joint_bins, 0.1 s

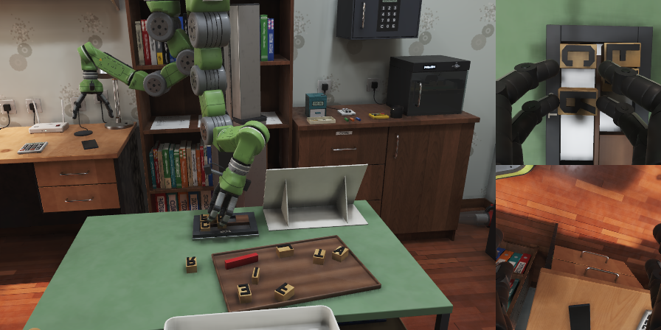R joints 39 -36 83 73 113 165 76, 360 -387 207, 10 8 -99, 99 -13 9, 126, tips 18 -74 147, 18 74 147, -18 74 147, -18 -74 147. L joints 82 -13 23 97 147 147 111, 224 476 59, 39 -19 -90, -44 -90 0, 34, tips 18 25 147, 18 -25 147, -18 -26 147, -18 26 147. Torso joints 752. Base. Camera 708 1471 619, -48 -81 -35, -85 52 -2

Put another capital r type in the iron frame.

128 128 128 128 128 128 128 255 128 128 128 128 128 128 128 128 128 128 128 128 128 128 127 129 129 127 130 69 128 128 128 128 128 128 128 128 128 128 128 128 128 128 128 128
